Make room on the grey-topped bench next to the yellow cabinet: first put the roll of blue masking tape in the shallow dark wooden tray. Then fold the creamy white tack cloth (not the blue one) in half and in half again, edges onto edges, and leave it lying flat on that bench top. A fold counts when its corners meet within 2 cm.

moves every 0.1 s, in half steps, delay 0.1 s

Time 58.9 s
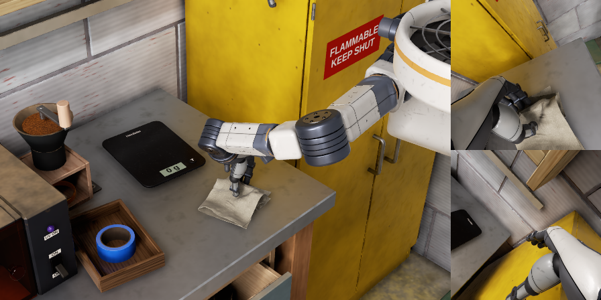C537 R514682641500600500416500555096t515488623i521606624m504606625r487607622l472604602e586652670 L511761569500600501462501408032t515477624i521430625m504430625r487430622l472428609e544685510

L484476453500504500500
L483496446500504500500
L483510449
L485518458500502500500
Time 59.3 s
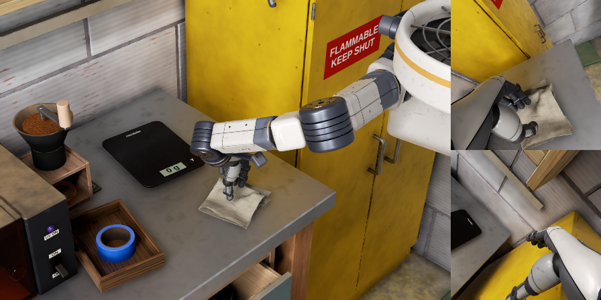C537 R514682641500600500416500555096t515488623i521606624m504606625r487607622l472604602e586652670 L507758559500600502460502409032t515477624i521430625m504430625r487430622l472428609e545681509

L491516474
L497508490499502498500
L499502498
hold
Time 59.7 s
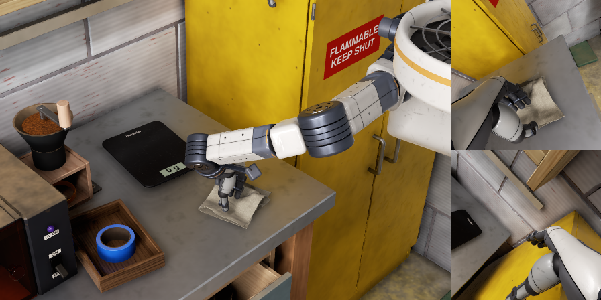C537 R514682641500600500416500555096t515488623i521606624m504606625r487607622l472604602e586652670 L506761554501600501458502409032t515477624i521430625m504430625r487430622l472428609e545683509

hold
L496514498500502500500
L490530495500506500500
L490536495500506500500
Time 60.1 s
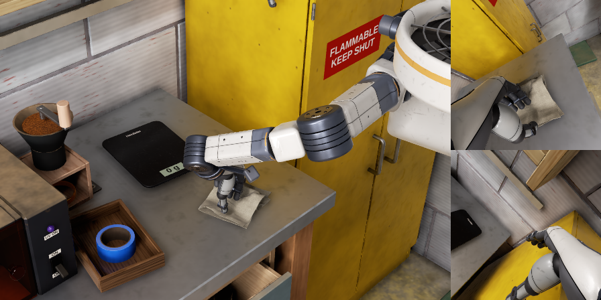C537 R514682641500600500416500555096t515488623i521606624m504606625r487607622l472604602e586652670 L505763554501600501457502410032t515477624i521430625m504430625r487430622l472428609e544685509

L495532497500504500500
L499524498
L500514500
L498508501
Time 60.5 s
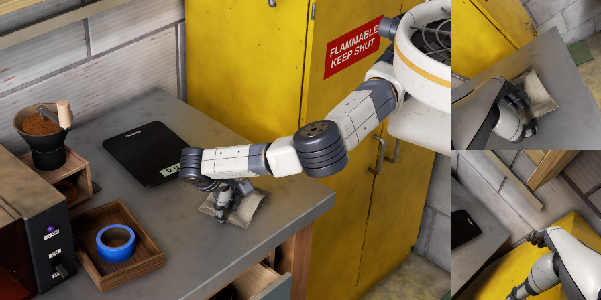C537 R514682641500600500416500555096t515488623i521606624m504606625r487607622l472604602e586652670 L504769553501600502455502411032t515477624i521430625m504430625r487430622l472428609e543694510

hold
Lt499499500
hold
Lt499497500i500503500m500503500r500505499l500504500
Lt499495500i500504500m500504500r500506499l500505500
Li500504500m500504500r500506500l500505500
